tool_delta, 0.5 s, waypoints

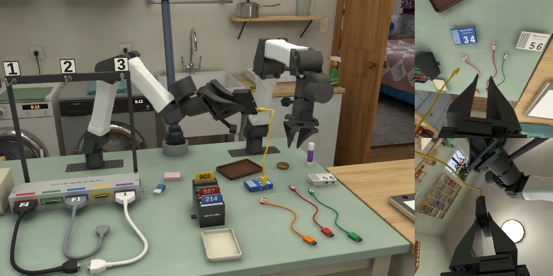R 100 302 1039, 68 -39 -62, 44 -46 77, 18. L 253 424 1048, -9 99 -14, 100 9 2, 24. Camera 586, 0 36 93, 100 0 0

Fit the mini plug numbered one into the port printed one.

R500500500500500500495 L537528644490545471500
